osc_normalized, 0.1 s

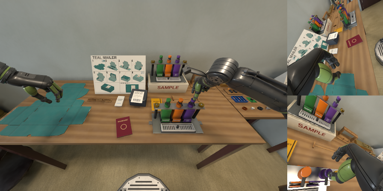R 484 -273 192, 0 0 -100, 93 -38 0, 38, tips 14 18 125, 23 71 125, 6 72 125, -10 40 66, -21 39 59. L 398 399 238, 0 -1 -100, -47 88 -1, 14, tips 15 -32 124, 23 -61 126, 7 -61 125, -10 -40 66, -21 -39 59. Base. Head 0 43. Camera 102 2 538, 73 0 -68, 0 -100 0

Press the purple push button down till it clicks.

[-0.002, 0.002, -0.019, 0.000, 0.000, 0.000, 0.52, 0.002, 0.010, -0.006, 0.000, 0.000, 0.000, 0.000, 0.000, 0.000, 0.000, 0.000, 0.000, 0.000, 0.000, 0.000, -0.003, -0.001, 0.002, 0.000, 0.000, 0.000, 0.71, 0.000, 0.000, 0.000, 0.000, 0.000, 0.000, 0.000, 0.000, 0.000, 0.000, 0.000, 0.000, 0.000, 0.000, 0.000, 0.000, 0.000, 0.000, 0.000, 0.000]
